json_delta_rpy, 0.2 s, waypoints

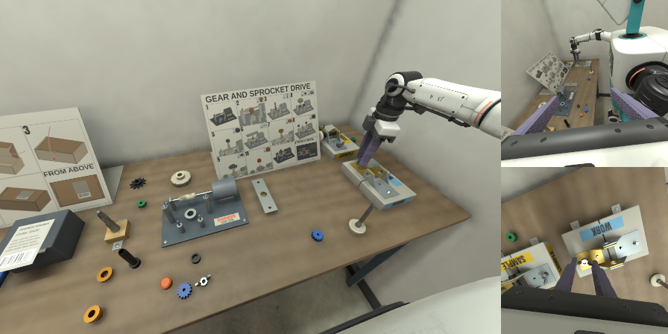R 509 -555 927, 0 0 -100, -87 48 0, 36. L 222 280 1244, 22 -86 -45, -97 -24 -2, 128. Base. Head -17 43. Camera 148 -24 1361, 69 -22 -69, -30 -95 0

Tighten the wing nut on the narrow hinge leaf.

{"right": {"position": {"x": 1.0, "y": -0.2, "z": 0.2}, "rotation": {"roll": 0.0, "pitch": 0.0, "yaw": -25.5}, "grip": 0.36}, "left": {"position": {"x": 0.4, "y": -0.1, "z": 0.0}}, "base": {"forward": 0.0, "left": -0.1, "turn_left": 0.0}}
